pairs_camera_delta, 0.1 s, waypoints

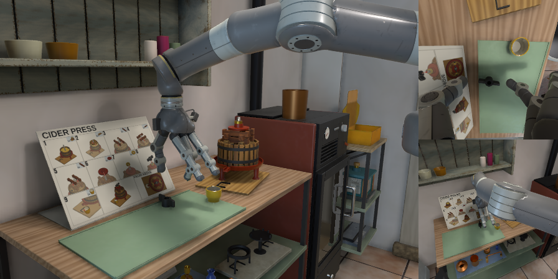R -97 83 964, 2 98 21, 75 13 -65, 85, tips 0 -58 176, 30 124 158, 0 50 178, -30 124 157. Camera 381, 0 -98 -20

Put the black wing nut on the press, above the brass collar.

position x=-16 y=+29 z=-20 rotation rx=-0.5 ry=+5.2 rz=+2.1 grip=-2 thumb thumb_x=+0 thumb_y=+3 thumb_z=+0 index index_x=+0 index_y=+1 index_z=-2 middle middle_x=+0 middle_y=+0 middle_z=+0 ring ring_x=+0 ring_y=+1 ring_z=+0
